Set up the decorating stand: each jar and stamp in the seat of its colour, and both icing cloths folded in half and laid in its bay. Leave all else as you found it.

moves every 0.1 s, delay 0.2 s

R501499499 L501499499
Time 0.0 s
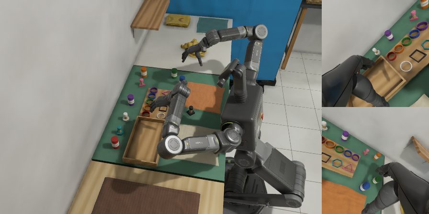C546 R548771613500600500408500540096t515488623i521606624m504606625r487607622l472604602e645731630 L502790526500600500592500460096t515512623i521394624m504394625r487393622l472396602e508761441

hold
Li501500500r500511501l500502501
Li502500500m501500500r500542494l502524507
Li502500500m502500500r502563467l506554496
Lr503551448l507561468
Ll505539455
Ll501511465
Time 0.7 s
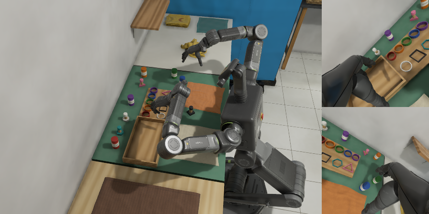C546 R548771613500600500408500540096t515488623i521606624m504606625r487607622l472604602e645731630 L502790526500600500592500460096t515512623i523395624m505394625r488437613l474423609e508761441

Ll500499484
Li501502501r500499495l500499494
L497499498t500494501i501509501m500506500
L491500495500499500500t500489501i500514501m500512500
L482501491500498500500t500489501i500512500m500512500
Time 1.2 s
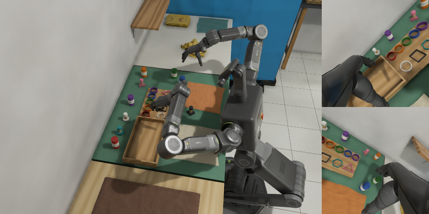C546 R548771613500600500408500540096t515488623i521606624m504606625r487607622l472604602e645731630 L502790526500600500592500460096t515512623i524396625m506394625r490460568l478461561e508761441

L473502488500498500500t500488500i500509500m500512500
L465503484500497500500t500494500i500504500m500505500
L458504481501497500500t500494500i500503500m500505500
L454505479501496500500t500495500i500502500l500500499
L452505479500496501500t500486500i500506500m500506499r500500497l501500498
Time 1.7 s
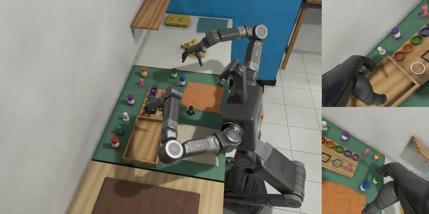C546 R548771613500600500408500540096t515488623i521606624m504606625r487607622l472604602e645731630 L489791521500600500593500463071t515496624i524412626m506410625r490460566l478461560e509764437

L452504479500496501500t500497500i500501500m500502500r500500499l500500499e503507491
L452504479500496501500t500503500i500499500e502505494
L452504479500496501500t500506500r500500501l500500501e501505496
L453505479500496500500e499505500
L452504479500496501500
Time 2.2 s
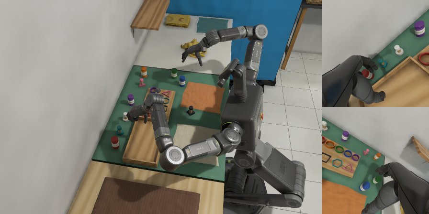C546 R548771613500600500408500540096t515488623i521606624m504606625r487607622l472604602e645731630 L465794511500600500595500469062t515491624i524414626m506414625r490460565l478461559e511769431

L452504479500496501500
L453506480500496501500
L455508480501496500500
L464514484500496501500
L477522490
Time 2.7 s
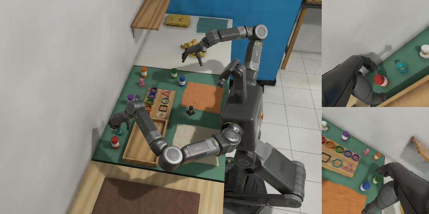C546 R548771613500600500408500540096t515488623i521606624m504606625r487607622l472604602e645731630 L444797502501600500597499475064t515493624i524414626m506414625r490460566l479461560e509771433

L490524496500499501500
L498519498
L501510499
L502504500
hold
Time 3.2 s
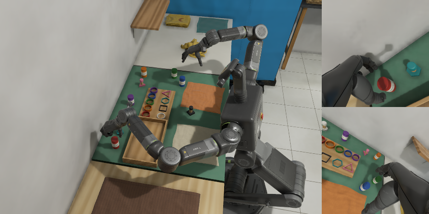C546 R548771613500600500408500540096t515488623i521606624m504606625r487607622l472604602e645731630 L433807498500600500598500479064t515493624i524414626m506414625r490460566l479461560e508776434

hold
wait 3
L501497500
hold
hold
hold
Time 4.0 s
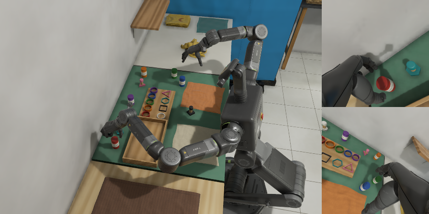C546 R548771613500600500408500540096t515488623i521606624m504606625r487607622l472604602e645731630 L433808498500600500598500479064t515493624i524414626m506414625r490460566l479461560e508776434

L502503500
L502508500e501500498
L502516499
L502519499
L503522499
L502521500
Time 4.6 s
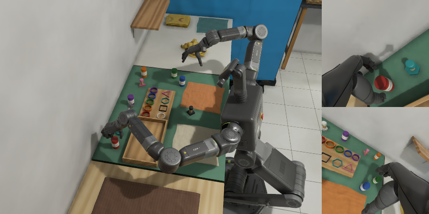C546 R548771613500600500408500540096t515488623i521606624m504606625r487607622l472604602e645731630 L433811498500600500598500479064t515493624i524414626m506414625r490460566l479461560e508777433

L502516500
L502511500
L502504500
L501501500
hold
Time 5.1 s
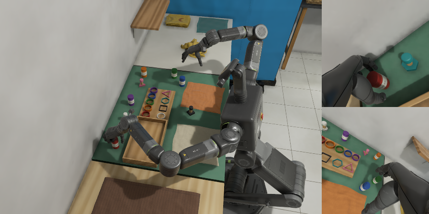C546 R548771613500600500408500540096t515488623i521606624m504606625r487607622l472604602e645731630 L434820498500600500598500479064t515493624i524414626m506414625r490460566l479461560e509781432

hold
Lt500495500i500504500m500505500
hold
Lt500495500i500504500m500505500
Lt500496500i500505500m501505500
Lt500496500i500505500m501505500
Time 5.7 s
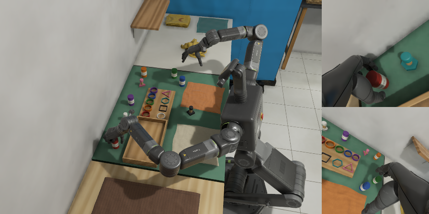C546 R548771613500600500408500540096t515488623i521606624m504606625r487607622l472604602e645731630 L434821498500600500598500479057t515489624i524417626m506418625r490460566l479461560e509781432

Lt500496500i500505500m500505500
Lt500496500i500505500m500505500
Lt500496500i500506500m500505500
Lt500496500i500506500m500505500
Lt500496500i500506500m500505500
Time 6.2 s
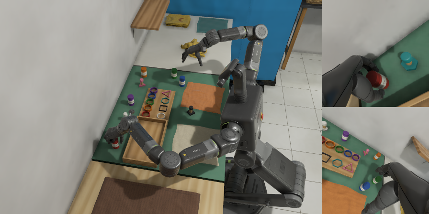C546 R548771613500600500408500540096t515488623i521606624m504606625r487607622l472604602e645731630 L434821498500600500598500479045t515484624i524423626m506424625r490460566l479461560e509781432

Lt500496500i500506500m500505500
Lt499500500i500506500m500501500
Lt500498499i500502499m500501499
Lt500492499i499503499m500503499r500500499l500500499
Lt501485497i499504498m500506498r500500497l501500497
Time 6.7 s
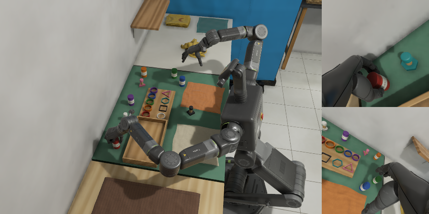C546 R548771613500600500408500540096t515488623i521606624m504606625r487607622l472604602e645731630 L434821498500600500598500479036t515481625i524432626m506430626r490460566l479461560e509781432

Lt502484497i499506499m500507498
Li499507498r500500497l501499497
Li499508498m499508497r500500497l501500497
Lt501486497l500500498
Lt501485497m500508498r500500497l500500498
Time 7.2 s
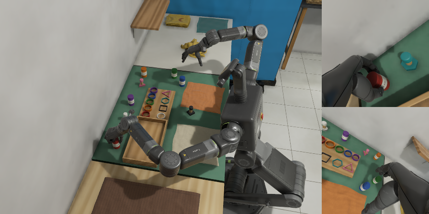C546 R548771613500600500408500540096t515488623i521606624m504606625r487607622l472604602e645731630 L434821498500600500598500479033t516479624i524432625m507430625r490460562l479461556e509781432

hold
L501497500r500499497l500499498
L501492500
L501485500
L501475500r499499499l500499499
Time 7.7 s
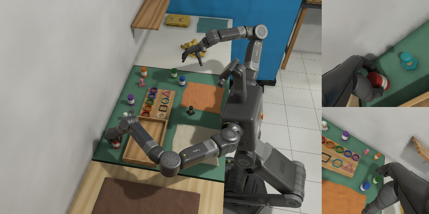C546 R548771613500600500408500540096t515488623i521606624m504606625r487607622l472604602e645731630 L434821498500600500598500479033t516479624i524432625m507430625r491460559l479460553e509781432

L502467501
L507463509
L514465520t500485497r500499499l500499499e496483512
L522477532e495485515
L528490539
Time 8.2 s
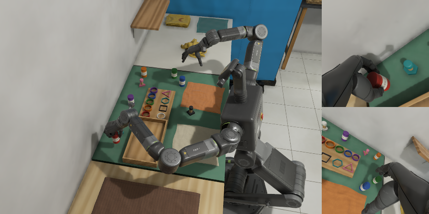C546 R548771613500600500408500540096t515488623i521606624m504606625r487607622l472604602e645731630 L435807500500600501598500479033t516479624i524432625m507430625r490458557l478459552e508777433

L531498542t501485497i499505499r500499499
L531499543
L530499544
L530499543e493493527
L530499542e494491528
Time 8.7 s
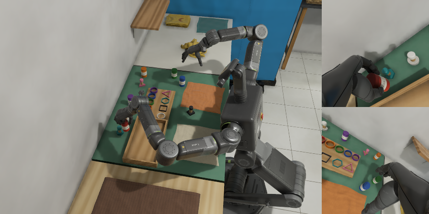C546 R548771613500600500408500540096t515488623i521606624m504606625r487607622l472604602e645731630 L447804517500600500598500479032t515479624i523434625m507430626r490457556l478458551e505773442

L530497542
L530498543
L530498543
L530500542
L528502539e499494536
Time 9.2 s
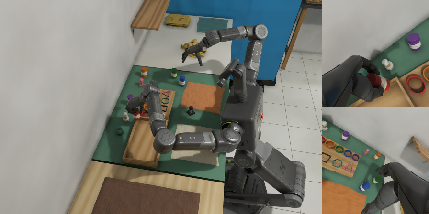C546 R548771613500600500408500540096t515488623i521606624m504606625r487607622l472604602e645731630 L463803540500600500598500479032t515479624i523434625m507430626r490457556l478458551e502769456

L522509530i500504499m499509496e499500529
L514516519e499505518
L507519508
L502514502
L501507499
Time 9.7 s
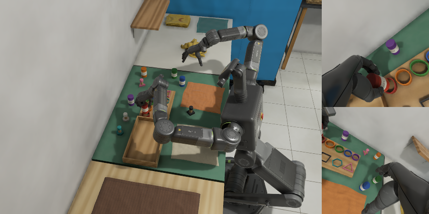C546 R548771613500600500408500540096t515488623i521606624m504606625r487607622l472604602e645731630 L474808556500600500598500479032t516479624i524434625m506430625r490457556l478458551e502769470

hold
hold
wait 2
L500499498
L500499497
hold
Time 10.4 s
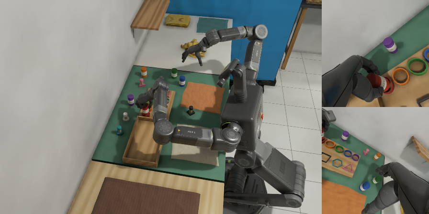C546 R548771613500600500408500540096t515488623i521606624m504606625r487607622l472604602e645731630 L474811556500600500598500479031t516478624i524434625m506430625r490457556l478458551e501771471

hold
hold
L500503499
L500508499t499486497m500509497
L500512499
L501512499
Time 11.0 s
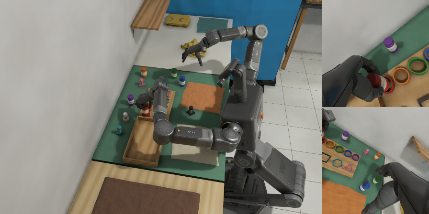C546 R548771613500600500408500540096t515488623i521606624m504606625r487607622l472604602e645731630 L474812556500600500598500479031t516478624i524434625m506430625r490457556l478458551e501771470

L501511499
L501509498
L500505498
L500504498499500500500
hold
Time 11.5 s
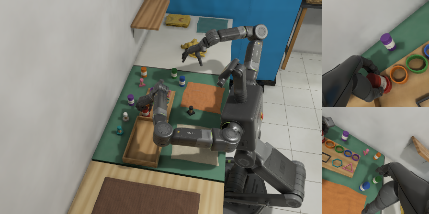C546 R548771613500600500408500540096t515488623i521606624m504606625r487607622l472604602e645731630 L474817556500600501598500479031t515478624i524434625m506430625r490457556l478458551e501775470

hold
hold
L500501497t499493499i500501500m500504499
L500500497t499500500i500500501m500500501
Lt500501500i500499500m500499500
L500500498t500501500i500498500m500498500
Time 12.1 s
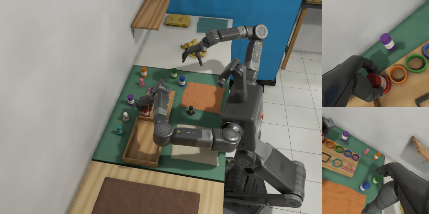C546 R548771613500600500408500540096t515488623i521606624m504606625r487607622l472604602e645731630 L474817556500600500598500478032t516479624i524434625m506430625r490457556l478458551e501775471

Lt500502500
Lt500502500i500497500m500497500
Lt499508500i500489500m500492500r500501504l500501503
Lt499506500i500489500
Lt499503500r500502507l501502506
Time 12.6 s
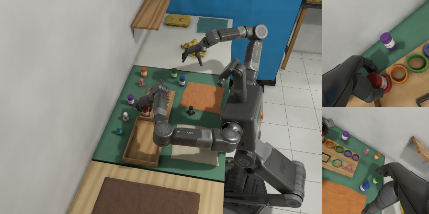C546 R548771613500600500408500539096t515488623i521606624m504606625r487607622l472604602e645731630 L474818556500600500598500479038t516482624i524432625m506427625r490457556l478458551e501775471

Ll500501503
L501498499i499499500r500500503l500500503
L501494499r500500502l500500502
L501487499i500499500r500500502
L500478499
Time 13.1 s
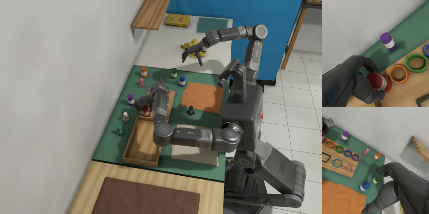C546 R548771613500600500408500539096t515488623i521606624m504606625r487607622l472604602e645731630 L474817556500600500598500479052t515487624i524421625m506420625r490459563l478460557e501775471

L499472499r500500502l501500501e502485501
L491469497e503482500
L482470495e503485500
L468478492l500501501
L460491491
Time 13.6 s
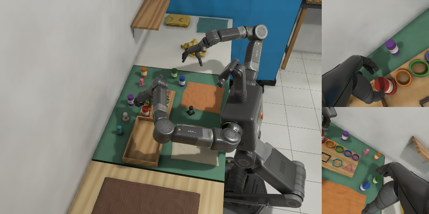C546 R548771613500600500408500540096t515488623i521606624m504606625r487607622l472604602e645731630 L472806555500600500598500479052t515487624i524420625m506420625r490459566l479460559e502769471

L454499490
L454501490
L459506491
L466512492
L479520494
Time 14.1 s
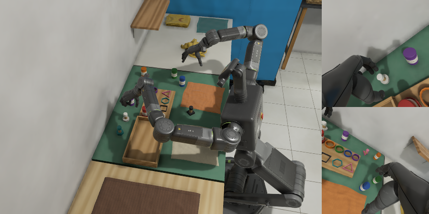C546 R548771613500600500408500540096t515488623i521606624m504606625r487607622l472604602e645731630 L451803552501600499598499479052t515487624i524420625m506420625r490459566l479461560e502769472

L490523496e498510499
L499520498
L501514499
L501506500
hold
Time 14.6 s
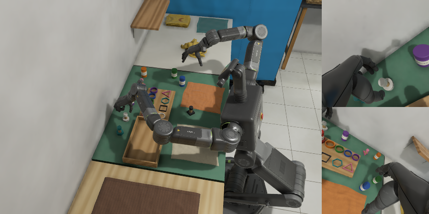C546 R548771613500600500408500540096t515488623i521606624m504606625r487607622l472604602e645731630 L444813550500600499598500479052t515487624i524420625m506420625r490459566l479461560e501774473

L501499499
hold
hold
L501503499t500495500i500505500m500504500
L500507499i500502500m500502500r500500499l500500499
L500511499t500498500r500501500l501500500
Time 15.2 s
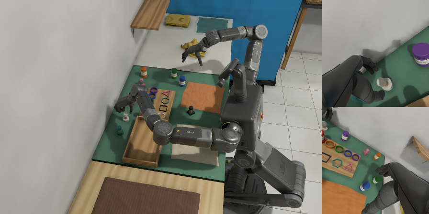C546 R548771613500600500408500540096t515488623i521606624m504606625r487607622l472604602e645731630 L444814550500600500598500479052t515487624i524420625m506420625r490459566l479461560e501775473

L500512498t500499500i500501500m500501500
L501511498t501493499i499504500m500504500r500500499l500500499
L501508499t500499500i500501500m501500500r499500500l499500500
L501504499t500493499i500503500m500503500r500500499l500500499
Lt500502500i501500500m500500501r500500501l500500501
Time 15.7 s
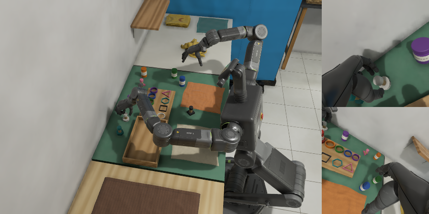C546 R548771613500600500408500540096t515488623i521606624m504606625r487607622l472604602e645731630 L444819550500600500598500479043t515482624i524424625m506424625r490460566l479461559e501777472

Lt500502500i500500501
Li500499500m500499500
hold
Lt500495500i500506499m500506499
Lt500490500i500511500m500510500
Lt500497500i500501500m500502500r500500499
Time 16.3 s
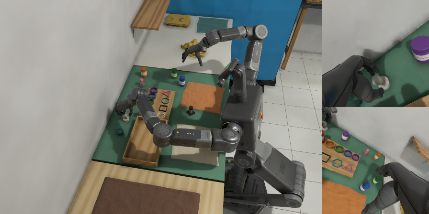C546 R548771613500600500408500540096t515488623i521606624m504606625r487607622l472604602e645731630 L444820550500600500598500479041t515481624i524425626m506425626r490460566l478461560e501778472

Lt501490498i499504499m500504498r500500498l501499498
Lt500499500i500503500m500504500r500500499l501500500
Lt500498500i500504500m500504500r500500501
Lt499500501i500503501m500503501r500500501
Lt500495499i499502499m500502499l500500499
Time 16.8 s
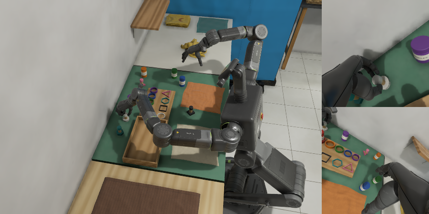C546 R548771613500600500408500540096t515488623i521606624m504606625r487607622l472604602e645731630 L444820550500600500598500479023t516471623i524433625m506433624r490460565l479461559e501778472

Lt501486496i499506498m500506497r500500497l500500498
Lt502481494i499508497m500508496l501500497
Lt501484495m500507497r500500497
Lt501483495i499508498m500508497r500500497l501500497
Lt501484495r500500497
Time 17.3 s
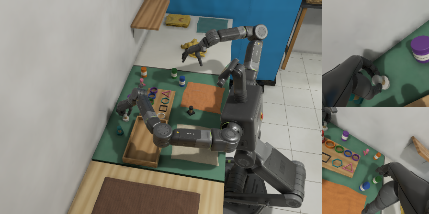C546 R548771613500600500408500540096t515488623i521606624m504606625r487607622l472604602e645731630 L444820550500600500598500479019t516469623i523436625m506436624r490460564l479461558e501778472

Lr500500497l500500498
Lt501486496i499507498m499508498r500500497l500500498
L500498499t500488496i499506498m499507498l500500498
L500493499t500489497m500506498r500499498l500499498
L501485499t500490497i499505499r500499498
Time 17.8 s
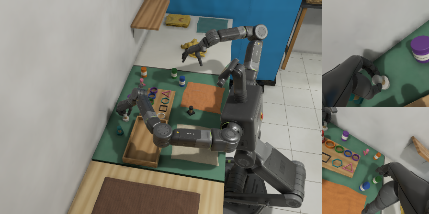C546 R548771613500600500408500540096t515488623i521606624m504606625r487607622l472604602e645731630 L444820550500600500598500479018t516469623i524436625m506436624r490460560l479461554e501778472

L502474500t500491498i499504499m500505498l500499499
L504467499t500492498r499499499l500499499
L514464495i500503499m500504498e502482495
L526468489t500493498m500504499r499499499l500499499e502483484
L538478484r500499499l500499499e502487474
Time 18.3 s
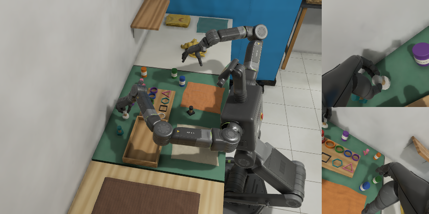C546 R548771613500600500408500540096t515488623i521606624m504606625r487607622l472604602e645731630 L444812550500600500598500479019t515470624i523436625m506436625r490459557l479460552e501774472

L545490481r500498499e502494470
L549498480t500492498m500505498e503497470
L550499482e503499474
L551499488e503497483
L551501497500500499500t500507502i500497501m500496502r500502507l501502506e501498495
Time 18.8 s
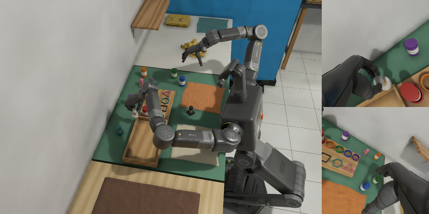C546 R548771613500600500408500539096t515488623i521606624m504606625r487607622l472604602e645731630 L462803543499600500598501479018t515469624i524436625m506436625r490457556l478458551e502769461

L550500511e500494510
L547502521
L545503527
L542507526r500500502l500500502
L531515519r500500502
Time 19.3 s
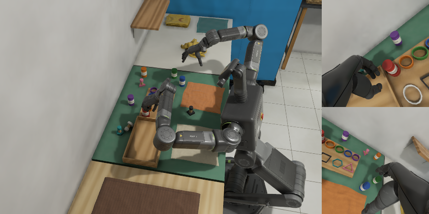C546 R548771613500600500408500539096t515488623i521606624m504606625r487607622l472604602e645731630 L485804544499600500598501479019t515470624i524436625m506436625r490459562l479460556e503767460

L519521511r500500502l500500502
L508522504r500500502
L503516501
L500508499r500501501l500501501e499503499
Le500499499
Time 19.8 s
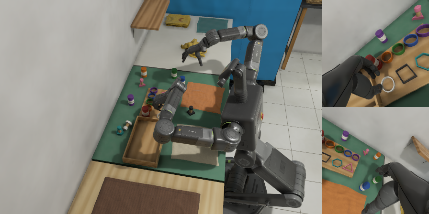C546 R548771613500600500408500539096t515488623i521606624m504606625r487607622l472604602e645731630 L499811553500600500598500479020t515471624i524436625m506435625r490459565l478460559e502769471

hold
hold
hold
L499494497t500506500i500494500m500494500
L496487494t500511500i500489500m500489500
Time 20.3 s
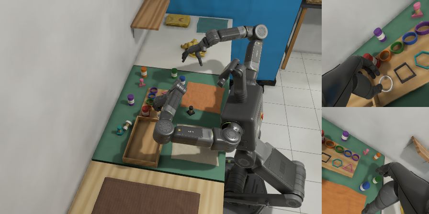C546 R548771613500600500408500540096t515488623i521606624m504606625r487607622l472604602e645731630 L499814553500600500598500479020t515471624i524435625m506435625r490460566l478461560e502770471

L490479489
L484477484
L473481478500499500500
L464489474500498500500
L457495470e503501469
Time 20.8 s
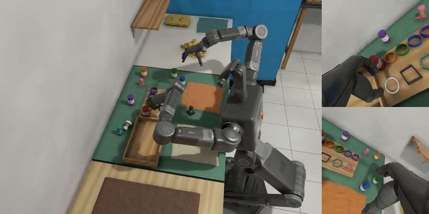C546 R548771613500600500408500540096t515488623i521606624m504606625r487607622l472604602e645731630 L496809550500600500598500479040t515480624i524425625m506425625r490460566l478461560e502768466

L457497470500499500500
L456497471500499500500
L455498473501498500500
L454500476501498501500
L452502479500498501500
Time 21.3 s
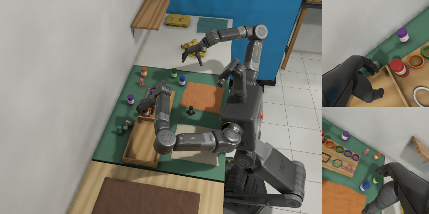C546 R548771613500600500408500540096t515488623i521606624m504606625r487607622l472604602e645731630 L475804536501600500598499481042t515482624i524425625m506424626r490460566l478461560e503769453

L452504483
L451505485500498500500
L453507486e498504506
L458510487500498501500e498504507
L469516490e498507505
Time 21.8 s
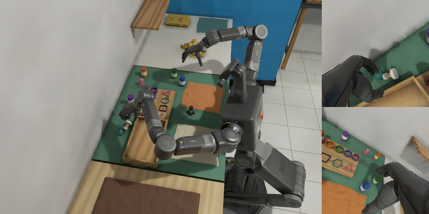C546 R548771613500600500408500540096t515488623i521606624m504606625r487607622l472604602e645731630 L451806527501600500599499484042t515482624i524425625m506424626r490460566l478461560e503772449

L481523494e498512503
L491526497e498513501
L497523499e499511499
L501517500
L502511500
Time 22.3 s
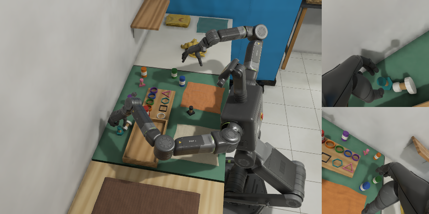C546 R548771613500600500408500540096t515488623i521606624m504606625r487607622l472604602e645731630 L437815523500600500599500485042t515482624i524425625m506424626r490460566l478461560e502776451

L501505499
hold
hold
hold
hold
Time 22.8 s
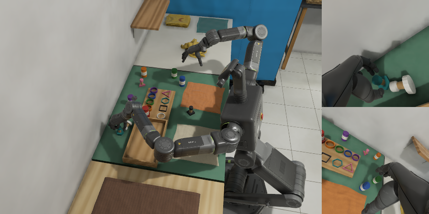C546 R548771613500600500408500540096t515488623i521606624m504606625r487607622l472604602e645731630 L437821523500600500599500485042t515482624i524425625m506424626r490460566l478461560e502779451

L501499500
hold
L501499501
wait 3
Lt500497500i500502500m500503500
Lt500495500i500504500m500505500
Lt500495500m500505500
Lt500496500i500504500m500505500
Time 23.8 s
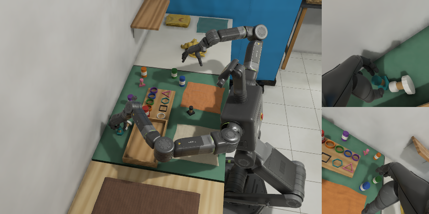C546 R548771613500600500408500540096t515488623i521606624m504606625r487607622l472604602e645731630 L437821523500600500599500485040t515480624i524426625m506426625r490460566l478461560e502779451

Lt500496500i500504500m500505500
Lt500496500i500504500m500505500
Lt500496500i500504500m500506500
Lt500496500i500504500m500506500
Lt500496500i500504500m500506499
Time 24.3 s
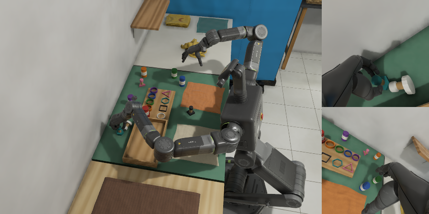C546 R548771613500600500408500540096t515488623i521606624m504606625r487607622l472604602e645731630 L437821523500600500599500485026t515474624i524432625m506434626r490460566l478461560e502779451

Lt500501500i500504500m500500499
Li500504500
Li500504500
L501499499t500498500i500499500
Lt500491498i500501499m500503499r500500499l501499499
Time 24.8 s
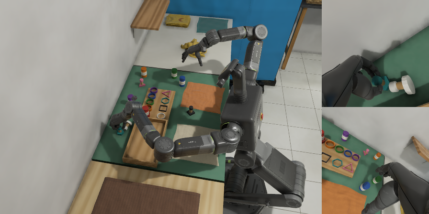C546 R548771613500600500408500540096t515488623i521606624m504606625r487607622l472604602e645731630 L437821523500600500599500485022t515474625i524438625m506436625r490460566l478461560e502779451

Lt501488497i499503499m500505499r500500497l501499497
Lt501491498
Lt501491498i499505499m500506498r500500497l501500497
Lt501489497i499506498r500500497l501500498
Ll500500498
